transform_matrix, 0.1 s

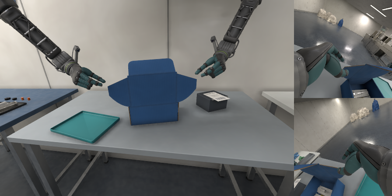R 96 -212 228, 15 86 -49, 99 -17 0, 20, tips 15 22 124, 15 72 125, 6 44 74, -10 40 66. L 148 215 229, -7 -87 -49, -100 8 0, 20, tips 15 -22 124, 15 -72 126, 6 -43 74, -10 -40 66. Base. Camera 672 -141 366, -91 19 -37, 23 97 -6
right matrix: 0.078 0.986 0.148 0.096 0.486 -0.167 0.858 -0.212 0.870 0.005 -0.493 0.228; gripper: 0.020; thumb: 0.015 0.022 0.124; index: 0.015 0.072 0.125; middle: 0.006 0.044 0.074; ring: -0.010 0.040 0.066
left matrix: -0.039 -0.997 -0.071 0.148 -0.491 0.081 -0.868 0.215 0.870 0.001 -0.492 0.229; gripper: 0.020; thumb: 0.015 -0.022 0.124; index: 0.015 -0.072 0.126; middle: 0.006 -0.043 0.074; ring: -0.010 -0.040 0.066
base: 0.000 0.000 0.000

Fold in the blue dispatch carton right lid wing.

right matrix: 0.079 0.986 0.149 0.096 0.486 -0.168 0.857 -0.212 0.870 0.005 -0.493 0.228; thumb: 0.015 0.023 0.124; middle: 0.006 0.043 0.074; ring: -0.010 0.040 0.065
left matrix: -0.038 -0.997 -0.073 0.148 -0.495 0.082 -0.865 0.217 0.868 0.004 -0.497 0.229; ring: -0.010 -0.040 0.067
